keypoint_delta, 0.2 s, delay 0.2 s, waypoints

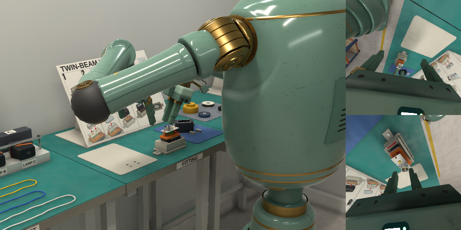R -15 498 1507, -33 93 -17, 45 0 -89, 30. L -106 435 1340, 19 93 30, -84 0 54, 99. Base. Camera 605, 0 31 95, 100 0 0

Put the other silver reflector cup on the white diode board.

R518498544495499501501500494 L500501500 B500500500
